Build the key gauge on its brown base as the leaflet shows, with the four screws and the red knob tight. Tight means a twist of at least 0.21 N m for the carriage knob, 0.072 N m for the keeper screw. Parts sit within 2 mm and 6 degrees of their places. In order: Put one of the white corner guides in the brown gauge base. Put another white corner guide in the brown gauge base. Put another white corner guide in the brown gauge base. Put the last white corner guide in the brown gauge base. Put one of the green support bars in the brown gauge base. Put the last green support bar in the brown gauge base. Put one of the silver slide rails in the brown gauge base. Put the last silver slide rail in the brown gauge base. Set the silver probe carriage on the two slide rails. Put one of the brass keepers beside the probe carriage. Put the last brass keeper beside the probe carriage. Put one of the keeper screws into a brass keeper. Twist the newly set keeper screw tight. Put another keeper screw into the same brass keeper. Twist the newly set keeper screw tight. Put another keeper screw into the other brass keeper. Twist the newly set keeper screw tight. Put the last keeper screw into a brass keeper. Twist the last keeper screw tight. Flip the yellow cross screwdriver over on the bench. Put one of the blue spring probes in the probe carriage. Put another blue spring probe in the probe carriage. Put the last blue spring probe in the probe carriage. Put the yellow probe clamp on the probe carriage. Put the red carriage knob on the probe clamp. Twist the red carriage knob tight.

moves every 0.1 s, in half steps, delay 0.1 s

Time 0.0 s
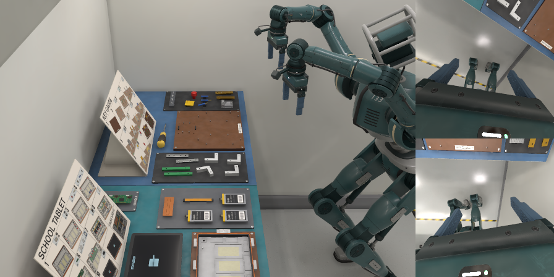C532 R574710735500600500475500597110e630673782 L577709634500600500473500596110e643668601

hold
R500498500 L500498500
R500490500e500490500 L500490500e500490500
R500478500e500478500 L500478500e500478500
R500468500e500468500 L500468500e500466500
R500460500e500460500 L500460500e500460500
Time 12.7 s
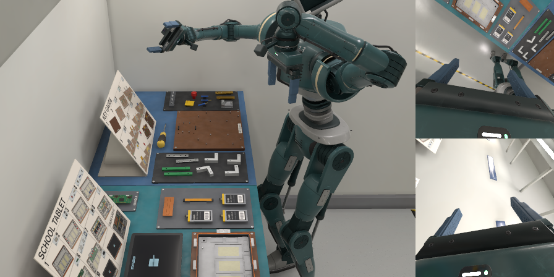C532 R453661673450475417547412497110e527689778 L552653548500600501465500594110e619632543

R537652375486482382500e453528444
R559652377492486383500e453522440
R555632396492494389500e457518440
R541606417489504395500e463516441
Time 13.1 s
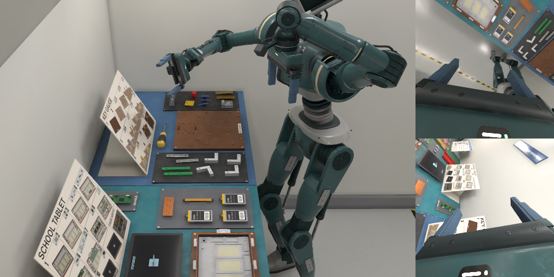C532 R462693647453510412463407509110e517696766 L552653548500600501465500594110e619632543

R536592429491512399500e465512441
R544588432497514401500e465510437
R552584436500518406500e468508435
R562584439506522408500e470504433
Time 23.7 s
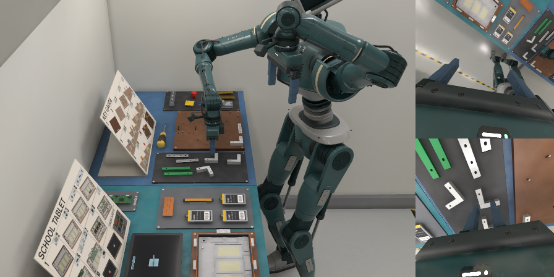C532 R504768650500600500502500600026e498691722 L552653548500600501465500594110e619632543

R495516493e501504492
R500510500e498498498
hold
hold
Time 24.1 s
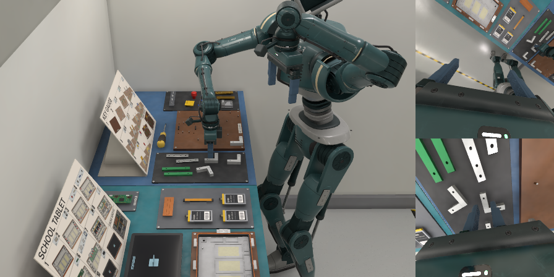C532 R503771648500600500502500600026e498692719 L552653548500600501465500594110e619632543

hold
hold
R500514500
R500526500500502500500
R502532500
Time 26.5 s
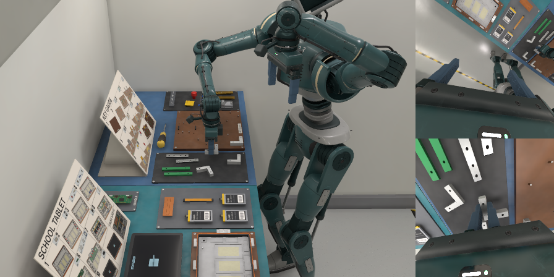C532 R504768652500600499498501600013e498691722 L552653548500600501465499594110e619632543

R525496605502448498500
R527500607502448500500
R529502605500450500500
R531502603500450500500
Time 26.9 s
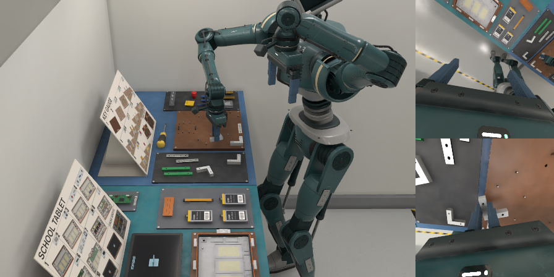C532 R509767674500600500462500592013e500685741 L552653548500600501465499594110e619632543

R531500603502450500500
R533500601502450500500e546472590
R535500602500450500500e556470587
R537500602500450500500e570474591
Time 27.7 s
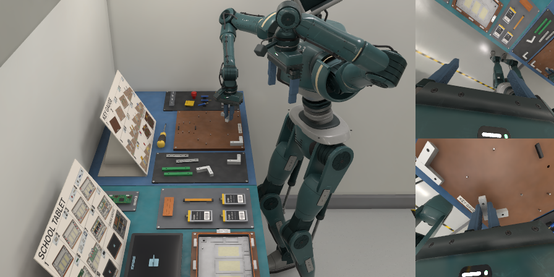C532 R525767717500600500409501542013e526676780 L552653548500600501465499594110e619632543

R546500596500448500500
R544504592502450500500
R536516569502462500500
R522526542500478500500
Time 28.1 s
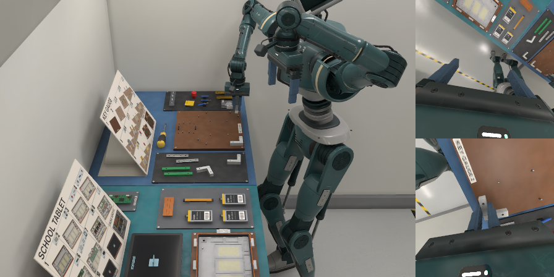C532 R534767736500600500400500508013e553669793 L553653548500600501465499594110e619632543

R508526521
R501520508
R500510500e482500494
Re486496495
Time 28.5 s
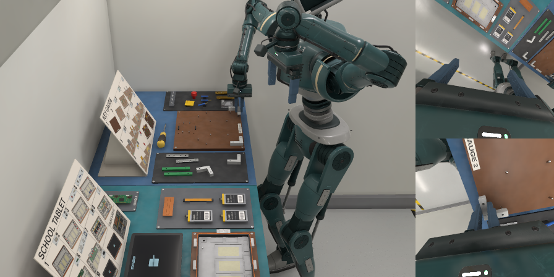C532 R536772740500600500400500501013e556668794 L552653548500600501465500594110e619632543

hold
hold
hold
R496506500
R494510499500498500500
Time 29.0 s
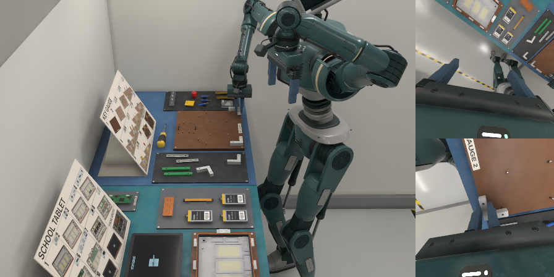C532 R536772740500600500400500502013e554667793 L552653548500600501465500594110e619631543

R496514500
R498514500
R500516500
R500516500
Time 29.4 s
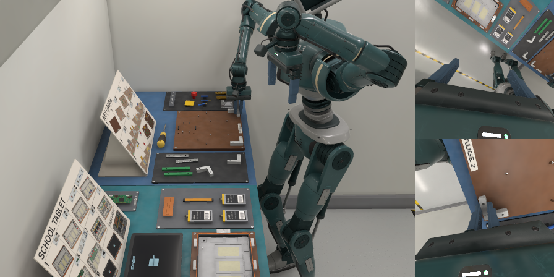C532 R535775740500600500400500501013e551669793 L552653548500600501465500594110e619631543

R500510500
hold
hold
R500504500500500500513
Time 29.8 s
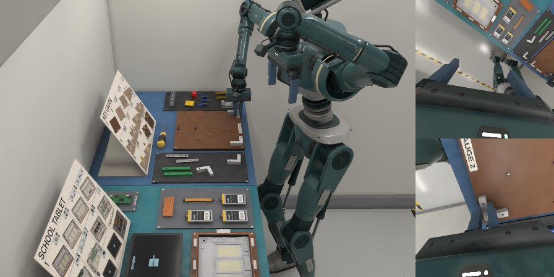C532 R535777740500600500400500501013e549669792 L552653548500600501465500594110e619631543

hold
hold
hold
hold
hold
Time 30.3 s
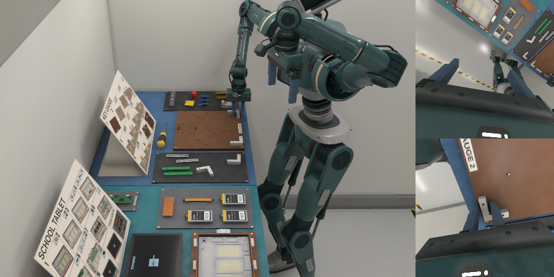C532 R535777740500600500400500501026e549670792 L552653548500600501465500594110e619631543

R500486500
R500470498
R497450494
R491440483500494500500
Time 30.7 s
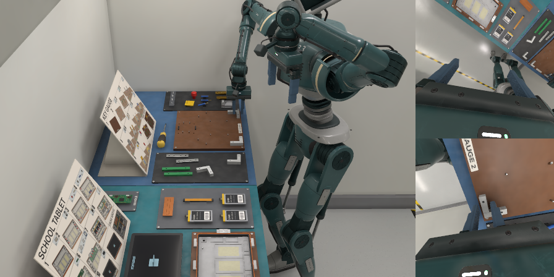C532 R535773740500600500400500501026e552668793 L552653548500600501465500594110e619631543

R484456456500460500500
R474478429500420500500
R466494409500400498500
R465498400500396500500
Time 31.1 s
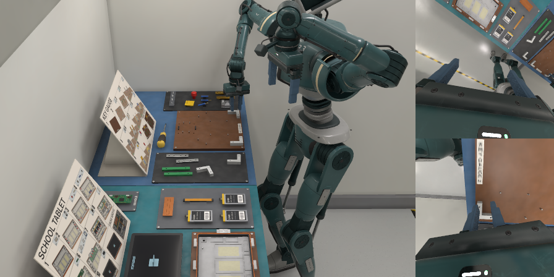C532 R531765729500600500407500463026e549669792 L552653548500600501465500594110e619631543

R471500399500398500500
R477500398498398500500
R483500396498398500500
R487500398500398500500e406530405
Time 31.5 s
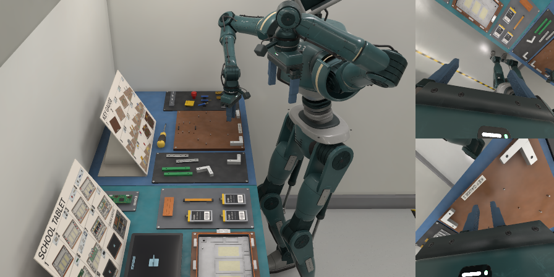C532 R525765708501600500458500409026e525679779 L552653548500600501465500594110e619631543

R493500397500396500500e411520396
R499500398500396500500e422514385
R505500398498398500500e436506384
R509500396498398500500
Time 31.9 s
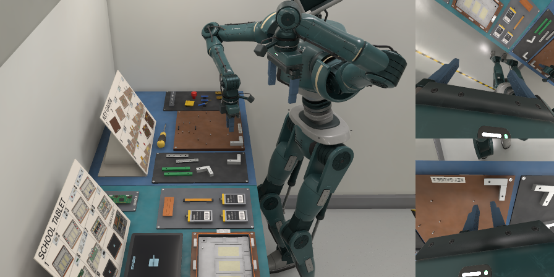C532 R524765686501600501532501405026e507685757 L552653548500600501465500594110e619632543

R517500397498398500500
R523500396498396500500
R525500400498398500500
R526502408498404500500
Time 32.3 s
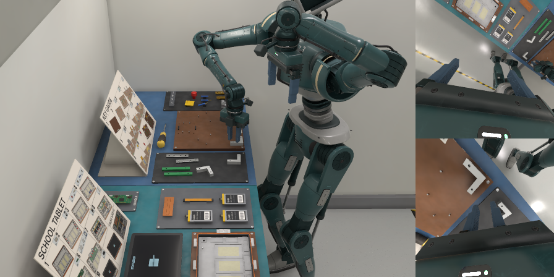C532 R528765664500600501588500453026e497685731 L552653548500600501465500594110e619632543

R520514432498430500500
R514526457498458500500
R508526481498484500500
R503518494
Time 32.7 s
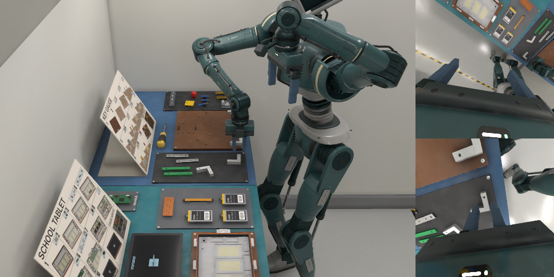C532 R532769651500600500600500496026e497685712 L552653548500600501465500594110e619632543

R500510500500500500500
hold
R500502500
hold
hold
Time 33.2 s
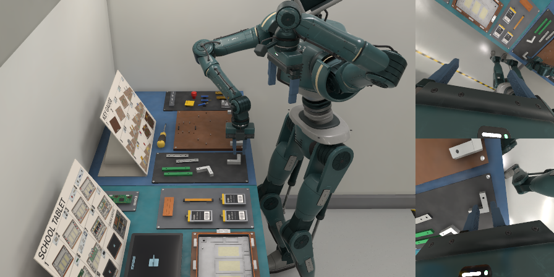C532 R532771651500600500600500496026e497687711 L552653548500600501465500594110e619632543

hold
R500512500500504500500
R500526500500506500500
R500534500
R498534500
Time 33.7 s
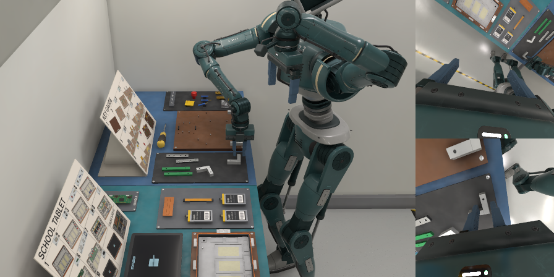C532 R532773651500600500600500494026e498689711 L552653548500600501465500594110e619632543

R500524500
R500512500
R500504500
hold
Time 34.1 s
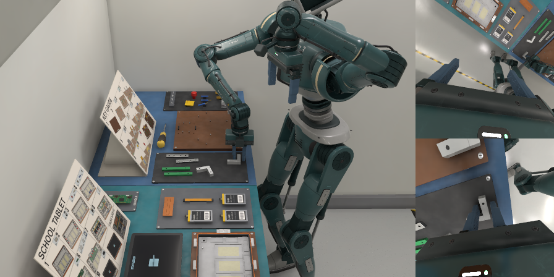C532 R532778651500600500600500494026e499692710 L552653548500600501465500594110e619632543

hold
R500500500500500500474
hold
hold
hold
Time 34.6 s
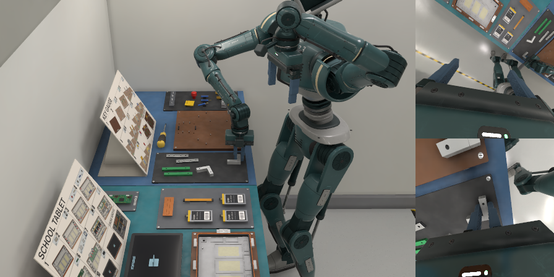C532 R531779651500600500600500494014e499692710 L552653548500600501465500594110e619632543

hold
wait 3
R500488500
R500474500
R494458503
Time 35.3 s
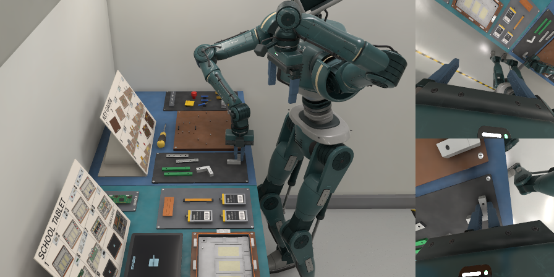C532 R531778651500600500600500494013e498691710 L552653548500600501465500594110e619632543

R483448511500508500500
R463460527500540500500
R442480543500574500500
R427494554500594500500
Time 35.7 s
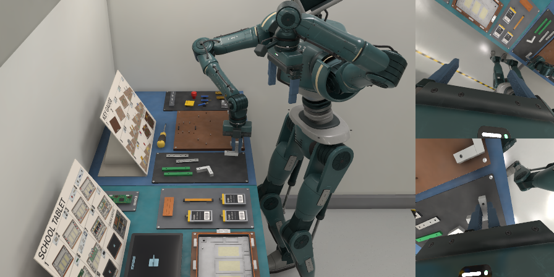C532 R528769654500600500598500482013e497686716 L552653548500600501465499594110e619632543

R421500557500596500500
R418502559502596500500e511496577
R416502561502596500500e514492571
R419500557500594500500e516494564
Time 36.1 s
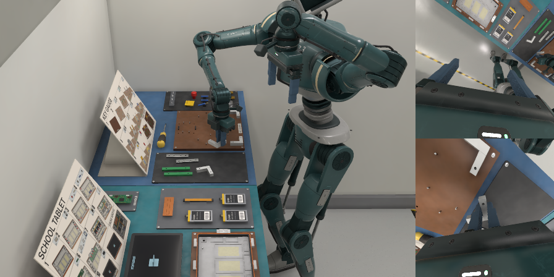C532 R512768666500600500563500423013e498686734 L552653548500600501465499594110e619632543

R427502552500588500500e515496552
R444510539500566502500
R463518527502542502500
R483520515502518500500
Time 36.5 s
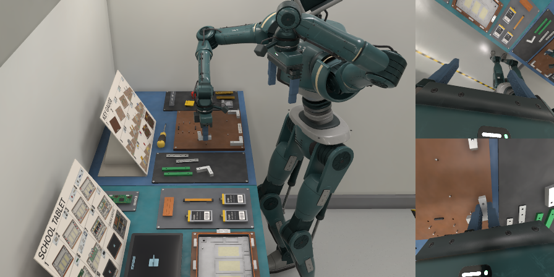C532 R496769676500600500507499400013e501685745 L552653548500600501465500594110e619632543

R494516503
R500510500
hold
hold
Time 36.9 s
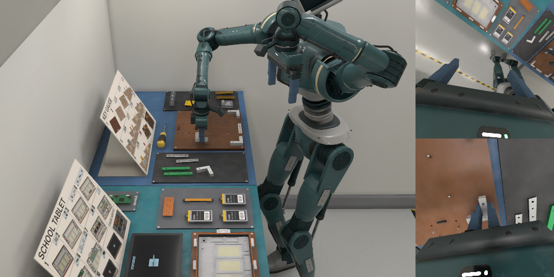C532 R494772678500600500499500400013e502686746 L552653548500600501465500594110e619632543

hold
hold
R502504496
R507510495
R506514497
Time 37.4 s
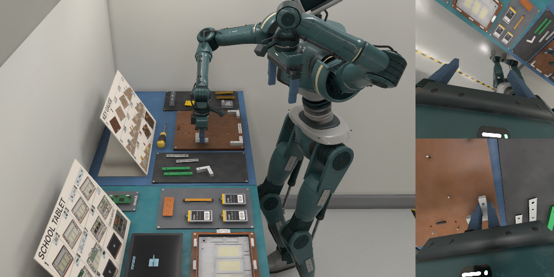C532 R495773678500600500499500400013e502687745 L552653548500600501465500594110e619632543

R502516498
R500516500
R500516500
hold
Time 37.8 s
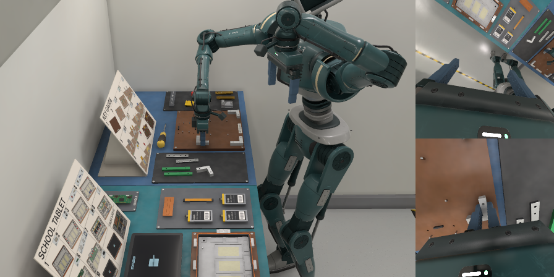C532 R495776677500600500499500400013e502688744 L552653548500600501465500594110e619632543

hold
hold
R500504500500500500513
hold
hold
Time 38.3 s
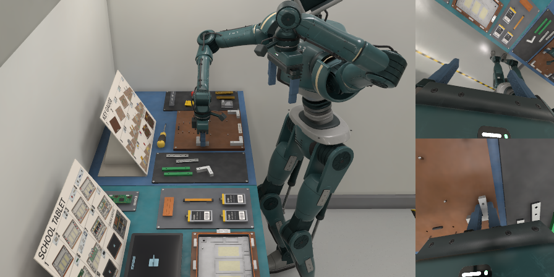C532 R495777677500600500499500400019e502689744 L552653548500600501465500594110e619632543

hold
hold
hold
R500488500
R500474498
